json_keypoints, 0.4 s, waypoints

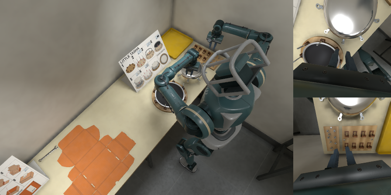R 440 -443 166, 0 -1 -100, 93 36 0, 22. L 385 -128 165, 0 1 -100, -87 -49 0, 22. Base. Camera -118 604 1381, 40 -27 -88, -65 -76 -6
{"right": {"points": [439.8, -441.9, 285.7, 419.9, -450.0, 165.8, 459.2, -435.0, 165.6]}, "left": {"points": [385.3, -129.2, 285.3, 366.5, -138.9, 165.3, 403.3, -117.9, 165.3]}, "base": [0.0, 0.0, 0.000]}

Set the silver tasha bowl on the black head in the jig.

{"right": {"points": [444.8, -433.3, 283.3, 425.0, -441.8, 163.4, 464.1, -426.2, 163.3]}, "left": {"points": [384.9, -129.8, 274.3, 363.6, -141.1, 154.3, 405.5, -116.9, 154.3]}}
